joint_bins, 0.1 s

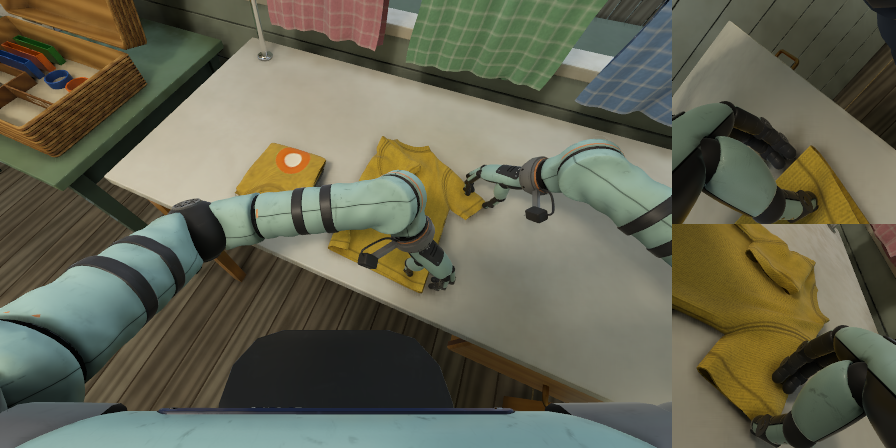R joints 20 68 -22 111 86 -61 12, 459 -308 854, 1 0 -100, 80 60 0, 31, tips 12 18 105, 18 61 105, 4 61 105. L joints 62 8 -65 96 94 -82 -5, 280 -160 853, 0 0 -100, 45 89 0, 32, tips 13 -17 105, 18 -61 106, 4 -62 105. Torso joints 243. Base. Head 0 54. Camera 127 -1 1349, 47 0 -88, 0 -100 0

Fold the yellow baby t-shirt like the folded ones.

128 128 128 128 128 128 128 91 128 131 128 128 128 128 128 127 128 128 128 128 128 128 128 128 94 127 126 128 128 130 128 128 128 128 128 128 128 128 128 128
